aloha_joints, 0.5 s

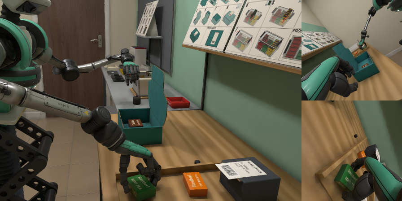R joints 37 95 -58 120 31 -37 39, 448 -427 31, 10 -36 -93, 96 26 0, 66, tips 15 6 125, 24 87 125, 6 86 126, -10 40 66, -22 39 60. L joints 48 39 -8 68 106 -102 -74, 526 277 170, -2 -50 -87, -7 87 -50, 21, tips 15 -29 124, 21 -65 125, 4 -65 125, -13 -66 122, -28 -67 109. Torso joints 217. Base. Camera 313 -1041 459, 24 93 -28, 97 -24 3
[0.842, 0.687, -0.145, 1.188, 1.856, -1.786, -1.284, 0.22, 0.015, -0.029, 0.124, 0.021, -0.065, 0.125, 0.004, -0.065, 0.125, -0.013, -0.066, 0.122, -0.028, -0.067, 0.109, 0.646, 1.653, -1.020, 2.097, 0.533, -0.652, 0.686, 0.69, 0.015, 0.006, 0.125, 0.024, 0.087, 0.125, 0.006, 0.086, 0.126, -0.010, 0.040, 0.066, -0.022, 0.039, 0.060, 0.217, 0.000, 0.000, 0.000]

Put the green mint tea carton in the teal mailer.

[0.842, 0.687, -0.145, 1.189, 1.856, -1.786, -1.283, 0.22, 0.015, -0.029, 0.124, 0.021, -0.064, 0.125, 0.004, -0.065, 0.125, -0.013, -0.066, 0.122, -0.027, -0.067, 0.109, 0.639, 1.645, -1.029, 2.090, 0.507, -0.645, 0.705, 0.52, 0.015, 0.014, 0.125, 0.024, 0.080, 0.125, 0.006, 0.078, 0.126, -0.010, 0.040, 0.066, -0.021, 0.039, 0.060, 0.217, 0.000, 0.000, 0.000]
